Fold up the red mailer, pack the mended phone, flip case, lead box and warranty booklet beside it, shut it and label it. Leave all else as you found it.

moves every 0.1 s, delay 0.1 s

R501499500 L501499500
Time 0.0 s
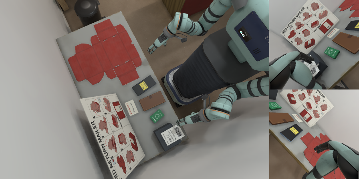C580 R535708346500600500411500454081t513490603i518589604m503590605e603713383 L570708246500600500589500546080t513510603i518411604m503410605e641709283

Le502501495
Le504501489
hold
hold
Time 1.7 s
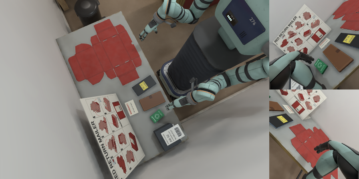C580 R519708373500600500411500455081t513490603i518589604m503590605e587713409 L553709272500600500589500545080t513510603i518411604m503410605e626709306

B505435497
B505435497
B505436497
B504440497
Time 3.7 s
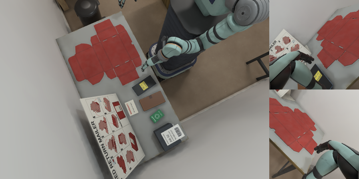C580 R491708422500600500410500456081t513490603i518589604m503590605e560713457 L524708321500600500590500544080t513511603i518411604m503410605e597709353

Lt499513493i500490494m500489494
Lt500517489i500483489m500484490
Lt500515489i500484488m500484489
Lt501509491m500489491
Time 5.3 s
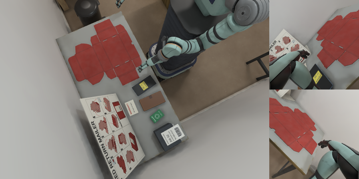C580 R491708422500600500410500456081t512469589i518611590m503611591e560713457 L524708321500600500590500544080t513531589i518390590m503390591e597709353

R489496495499501497500t500505505i500488509m500494505e482497496 L493497500499506501500t500495504i500507505m500505504e500499486
R469491487497501491500t500510509i500487510m500488509e453490490 L480494498497517504500t500490508i500512509m500511509e501497462
R454488480495502486500t500511509i500488509m500488509e434481491 L471493496497524506500t500489508i500513509m500512509e501492445
R449486478495503485500i500488507m500488508e431474498 L469493496497526506500t500492506i500512508m500512508e500486441
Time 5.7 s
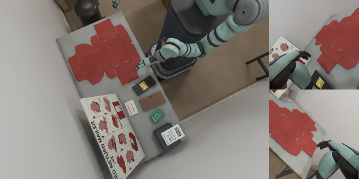C580 R480706417513599496410510457081t512477596i518599599m503601599e543708453 L516707320495600497597505523080t513523596i518400598m503399598e597708339

R449484479495503486500t500505503i500493504m500489507e434468505 L469492496497526506500t500495503i500511507m500512507e496482449
R451484481494503486500t500504502i500493504m500495503e441463502 L471491497497526506500t500496502i500505503m500505503
R452484481494503486500t500505502m500495502 L471490497497527507500t500495502i500505502m500505502
R451485480494503487500t500507503 L470490497497527507500t500493503
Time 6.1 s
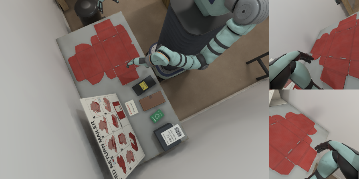C580 R455699406538592487414530460081t512485601i518590604m503591605e517692452 L500703318485599495597514478080t513516601i518410603m503409604e593700322

R452486480494503487500t500501500i500497501m500497501 L470491496496526507500t500498501i500503501
R453487480494503487500t500512503i500489503m500493501 L471492496496525507500t500490502i500511503m500507501
R463489484495502490500t500502502i500501500m500500501 L471492496497524506500t500498501i500500501m500500501
R482492493t500508502i500496501m500498500 L471492496497525506500t500499501
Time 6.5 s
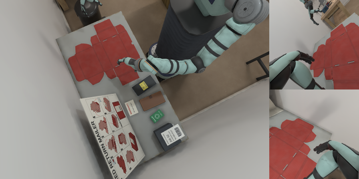C580 R439695398554582480420543459080t512492603i518584606m503586606e500667444 L488701316476597497583519447080t513509603i518416606m503413605e582690316

R496496499499501501500t501497500i500505498m500503499 L470491497496526506500m500497500
L470490497496526507500
L475491498497522506500
Rm500501500 L487494499498511503500
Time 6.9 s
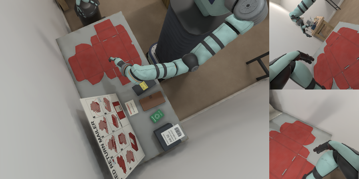C580 R437694398553582479419543460081t513489603i518585606m503589605e499666443 L474698315468595503556521420080t513510603i518411604m503410605e567675315

L498497500
hold
hold
hold
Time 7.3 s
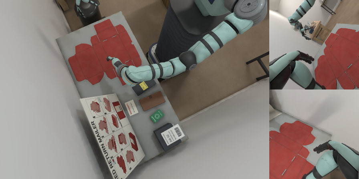C580 R437694398553582479419542460081t513489603i518585605m503590605e499666443 L474698315467594503554521418080t513510603i518411604m503410605e566674315

hold
R503497501 L501498501
L502497502
R503497501
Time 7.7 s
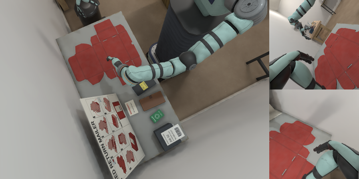C580 R437694398553582479419542460081t513489603i518585605m503590605e499666444 L473698315467594503554521418080t513510603i518411604m503410605e566674315

hold
hold
hold
R502501501 L501501500
R502507501e498508499 L501507500e497507500
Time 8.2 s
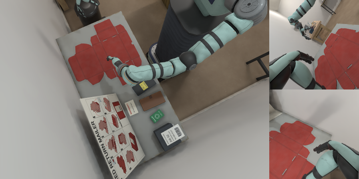C580 R438694398553582479419542460081t513489603i518585605m503590605e500666444 L474698315467594503554521418080t513510603i518411604m503410605e566674315

R502515500e497519499 L501515500e498518496
R501522500e496527499 L501522500e499524494
R500526500e496527500 L500525500e499525494
R501523500500500499500e496526501 L501522501e499523494
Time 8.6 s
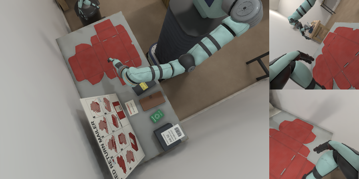C580 R438703398553582479419542460081t513489603i518585605m503590605e499678444 L474706315467594503554521419080t513510603i518411604m503410605e567684313

R502518501e495525501 L502518501e498523494
R502516501e495525500 L502516500e498522493
R502516500e495526501 L502517500501500500500e498522493
R501518500e495526502 L501518500e498523493
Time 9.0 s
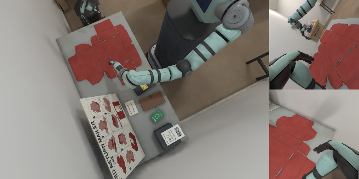C580 R438712398554582479419543460081t513489603i518585605m503590605e497690445 L474716315467594503554521419080t513510603i518411604m503410605e567696310

R501519500e494527503 L501519500e498523492
R502517501500500500500e494527504 L501517501e498523491
R502515501e493526506 L501515501e499522490
R502513501e491523509 L502513501e499520488
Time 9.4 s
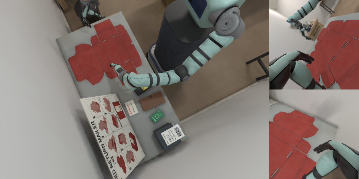C580 R438721398553582480419543460081t513489603i517585605m503590605e495703447 L473725315468595503554521419080t513510603i518411604m503410605e568706306

R502508501e489520512 L502508500e499517486
R502501501499500501500e491507513 L502501501499501501500e499507489
R501497501e495498508 Le499499496
hold
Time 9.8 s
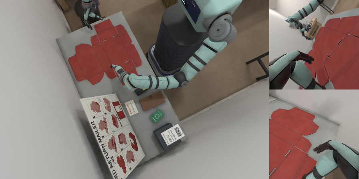C580 R437724398552583479418542460081t513489603i517585605m503590605e492707453 L473728315467594502553521418080t513510603i518411604m503410605e568711300

R503499501500500499500
R502500500
L499500499
R500503500 L489502494
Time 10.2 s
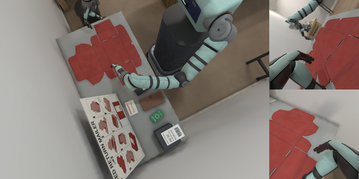C580 R438724398553582479419542460081t513489603i517585605m503590605e492707452 L474728315467594503553521418080t513510603i518411604m503410605e568710301

R499505501 L477504489501499499500
R499504501 L481503492
hold
hold
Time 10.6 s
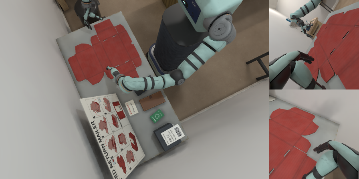C580 R437726398553582479419543460081t513489603i517585605m503590605e492707452 L466730312468595504554522419080t513510603i518411604m503410605e561706304

L502499500
hold
hold
R503506501 L502506501
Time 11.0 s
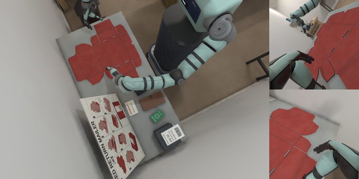C580 R437726398553582479419542460081t513489603i517585605m503590605e492707452 L467730312468595503554521419080t513510603i518411604m503410605e561706304

R504514502 L504514503
R505518503 L505518503
R506518503 L505518503
R509511505 L509512505
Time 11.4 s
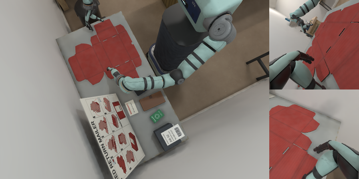C580 R438733399553582479419542460081t513489603i517585605m503590605e494712454 L468736313468595503554521419080t513510603i518411604m503410605e563710305

R514505507 L514504508
R521504511 L520503511t505500501
R527504515m497498502 L525502514t507500501
R531504518 L530502517t509499501
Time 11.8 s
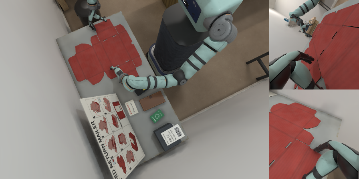C580 R445734402551583478418540460081t513489603i517585605m507592604e499718461 L474738316467594502554521418080t507511602i518411604m503410605e571716303

R533504519e516516522 L532501519t510498501
R534504520m496495503e516514523 L533501520t511498502
R535504520m495494503e516510527 L533502520
R535504520m495493503e516507528 L533502520t511497501
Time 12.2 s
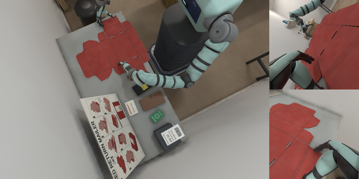C580 R458733410550584478417539460081t513489603i517585605m507593604e507724472 L488738324467594502554520418080t510512602i518411604m503410605e584722301

R534504520m495492502e516505527 L533501519
R524504513m494492502e510502518 L523501514
Re502499507 Lt511497501
R503503501m494496501 Lt509497501
